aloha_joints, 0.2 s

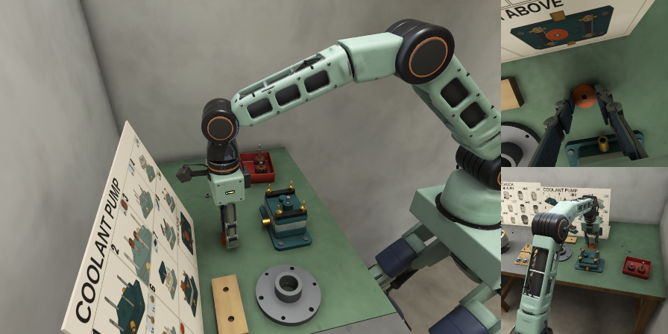R joints 5 42 -3 71 2 67 -11, 629 -69 24, 0 0 -100, 5 -100 0, 37. Torso joints 242. Base. Camera 687 426 522, -19 -82 -54, -97 23 -2
[0.088, 0.738, -0.046, 1.237, 0.036, 1.167, -0.187, 0.27, 0.242, 0.000, 0.000, 0.000]

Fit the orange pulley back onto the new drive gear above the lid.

[0.088, 0.723, -0.047, 1.222, 0.036, 1.197, -0.183, 0.20, 0.243, 0.000, 0.000, 0.000]
